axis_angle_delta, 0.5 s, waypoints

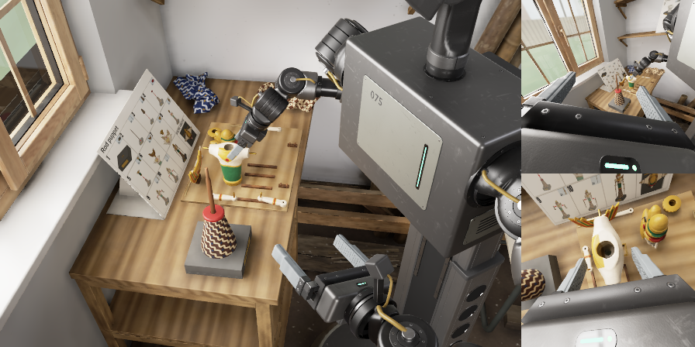R 217 -589 903, 44 -36 -82, -63 -77 0, 80. L 379 128 1305, 7 -100 -7, -92 -4 -39, 110. Base. Camera 641 552 1941, -29 -66 -69, -90 44 -5

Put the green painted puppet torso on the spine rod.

right position: 1.7 -1.3 -2.8; rotation: 0.12 0.78 -0.62 0.1
left position: 0.0 0.0 0.0
base: 0.0 0.0 0.0
